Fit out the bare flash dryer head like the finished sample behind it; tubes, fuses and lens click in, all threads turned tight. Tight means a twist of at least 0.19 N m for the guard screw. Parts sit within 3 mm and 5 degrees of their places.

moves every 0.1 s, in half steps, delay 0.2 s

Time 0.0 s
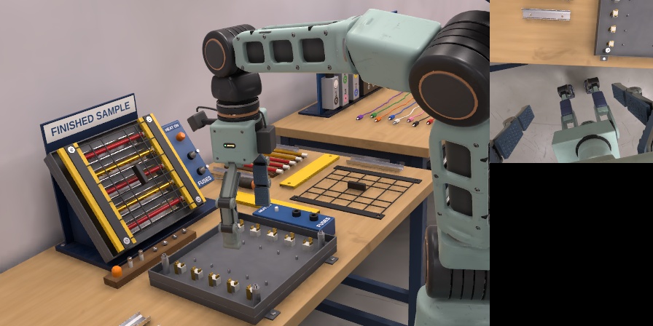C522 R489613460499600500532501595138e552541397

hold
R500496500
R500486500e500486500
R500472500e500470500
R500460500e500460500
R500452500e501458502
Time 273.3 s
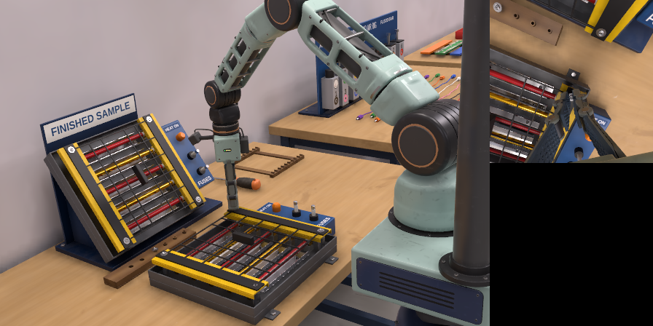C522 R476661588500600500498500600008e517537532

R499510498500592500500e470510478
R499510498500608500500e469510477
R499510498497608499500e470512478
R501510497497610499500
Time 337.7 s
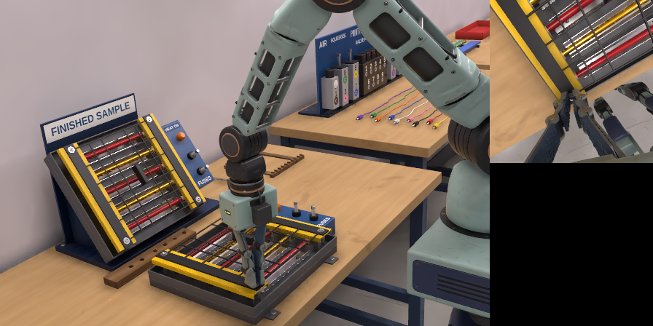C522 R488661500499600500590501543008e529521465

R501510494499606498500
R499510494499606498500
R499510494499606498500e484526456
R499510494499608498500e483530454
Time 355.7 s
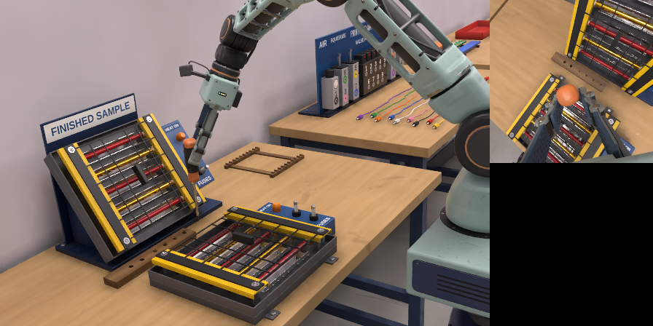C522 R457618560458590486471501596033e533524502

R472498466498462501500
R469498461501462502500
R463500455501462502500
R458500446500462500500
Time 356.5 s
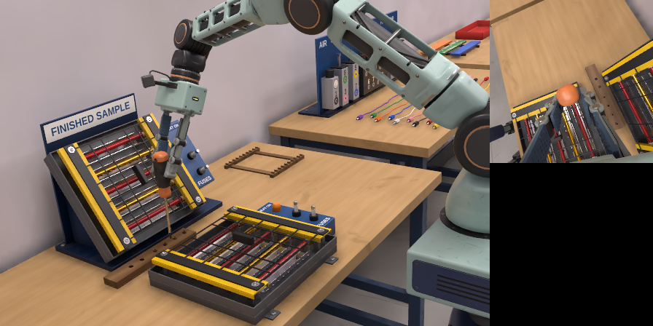C522 R442618541472589465424502565033e524536507

R497504495
hold
hold
hold
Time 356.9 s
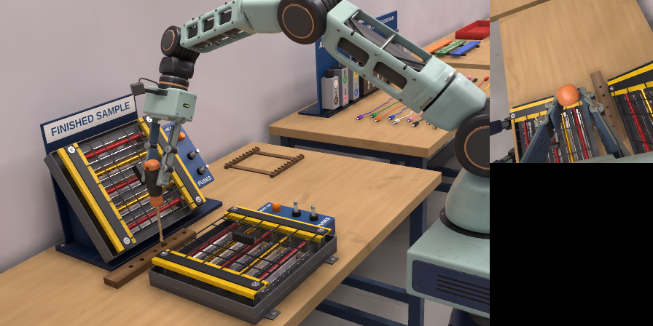C522 R440620539474590464421501561033e522537507

hold
R500510500e492506495
R498522501
R498526501
R500518500500502500500
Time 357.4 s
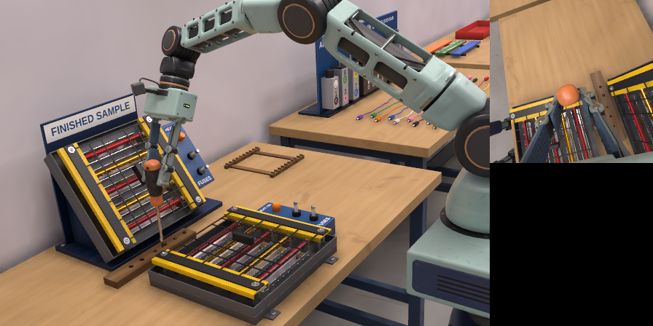C522 R440621539474590464421501561033e521538506

R503510498500516500500
R502510496500530500500
R502512496501538497500
R501512497501540497500
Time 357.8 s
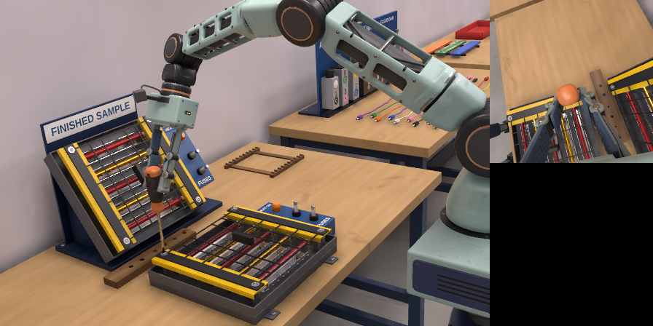C522 R440624539470589466426501568033e523535504

R502512499499540498500
R503514498499538498500
R502514496500538496500
R502514496500540496500
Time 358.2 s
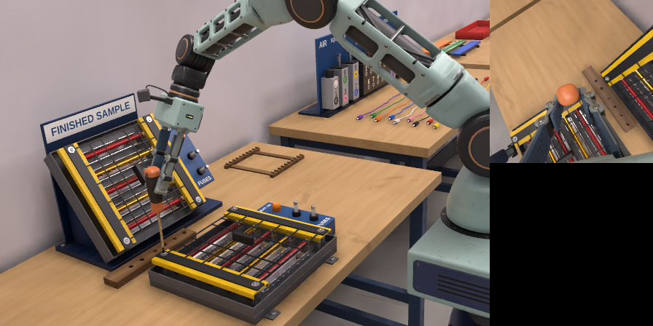C522 R441624538460589477452501588033e527528497

R502514496500540496500e502486461
R502516496498538497500e499490461
R502516496498538497500
R501514494500536496500
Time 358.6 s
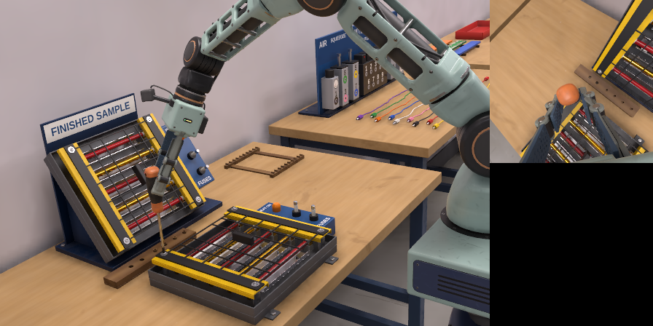C522 R441624538456589489476501597033e529523489

R501514497500522496500
R502514499498508497500
hold
hold
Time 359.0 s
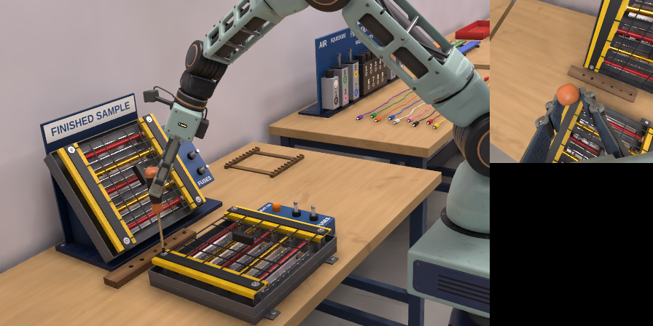C522 R441624537454589498496500600033e529521484

R501514497500518496500
R501516494500534496500
R501516494498540497500
R501516494498540497500
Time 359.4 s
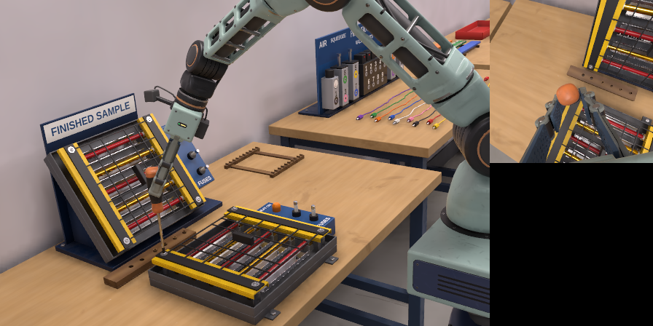C522 R441624537454589501505501600033e529521481

R501516494497540495500
R501518494498542497500
R501518494496542498500e476524446
R500518496496540498500e475528447
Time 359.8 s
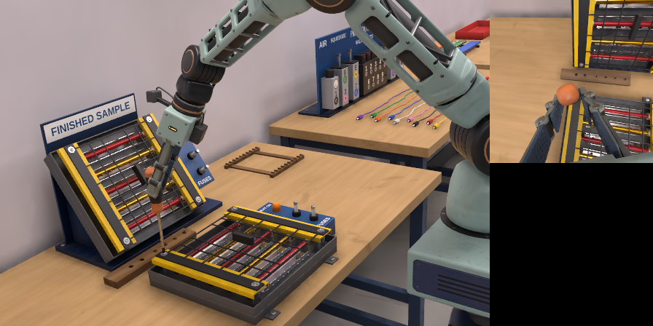C522 R441624536456589514532501595033e528521472

R500518496498526497500
hold
R502518499496506498500
hold
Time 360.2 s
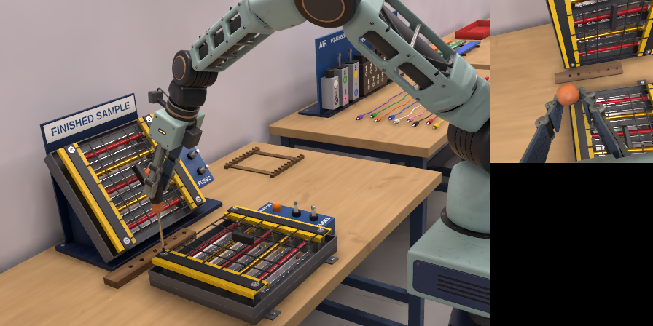C522 R440623535460589523551500586033e526524464

hold
hold
Re498498513
Re507490526
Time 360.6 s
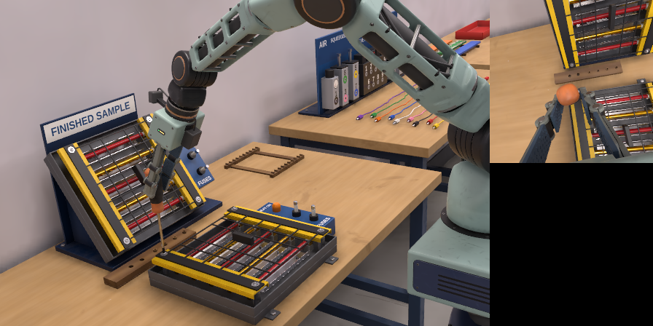C522 R441623536460589523551501586033e526524465

Re508490532
Re508490532
R502504499
R503484498
